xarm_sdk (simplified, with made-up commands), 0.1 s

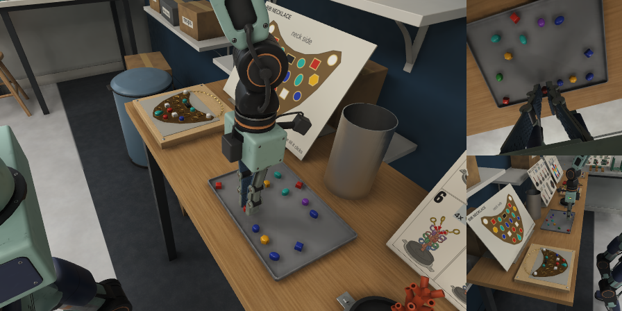R 420 -68 48, 0 0 -100, -9 -100 0, 12. Base. Camera 163 -380 489, 44 64 -63, 83 -56 2
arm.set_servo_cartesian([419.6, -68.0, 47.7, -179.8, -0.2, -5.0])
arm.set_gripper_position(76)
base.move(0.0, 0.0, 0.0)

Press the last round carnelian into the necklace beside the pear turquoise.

arm.set_servo_cartesian([420.2, -51.8, 65.7, -179.8, -0.2, -4.5])
arm.set_gripper_position(0)
base.move(0.1, 0.1, 0.0)
